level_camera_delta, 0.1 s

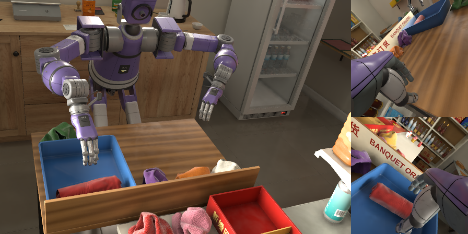R -172 785 978, 4 100 -7, 47 -8 -88, 78, tips 15 0 125, 21 93 125, 4 93 125, -13 94 122. L 265 840 1422, -7 98 -16, 38 18 91, 26, tips 15 -26 124, 21 -68 125, 4 -67 125, -13 -68 122. Base. Camera 927, 8 52 85, 99 -16 0

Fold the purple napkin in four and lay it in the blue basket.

R521500508499499499497t500501500i500496500m500497500r500497500 L500500500500500500499t500500500m500500500r500500500 B500500500
